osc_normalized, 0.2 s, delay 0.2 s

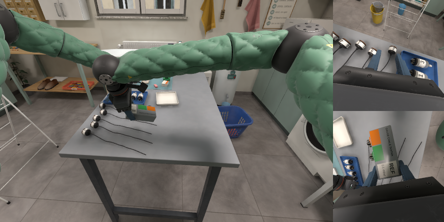R 603 264 158, 35 -7 -93, -89 -33 -31, 55. L 804 503 83, -22 74 -63, 96 27 -2, 41. Camera 150 24 502, 80 17 -57, 21 -98 0

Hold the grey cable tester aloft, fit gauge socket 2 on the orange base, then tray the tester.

[0.000, -0.001, 0.000, 0.000, 0.000, 0.000, 0.19, 0.001, 0.082, -0.137, 0.024, -0.003, -0.035, 0.26]
